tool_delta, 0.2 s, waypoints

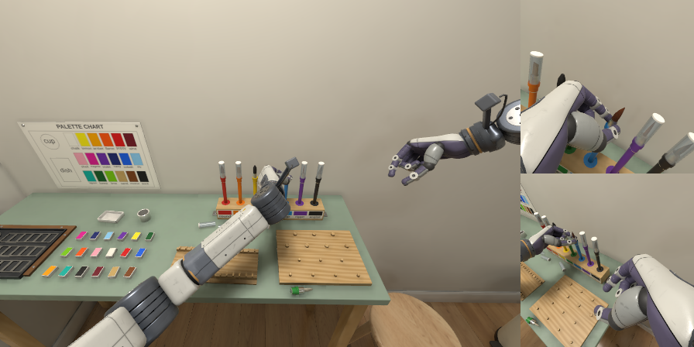R 340 294 443, -57 79 -24, -29 8 95, 13, tips 15 27 125, 15 67 126, 6 43 74, -10 40 66, -21 39 59. L 83 393 586, 62 47 63, 65 16 -75, 0, tips 20 -37 124, 16 -59 126, 6 -45 63, -10 -43 56, -22 -41 51. Base. Camera 558, 0 54 84, 100 0 0

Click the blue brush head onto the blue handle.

R499502501500500500501t500500500i500500500m500500500r500500500l500500500 L498499502498498494500t498488496i503518494m500500500r500500501l500500500 B500500500
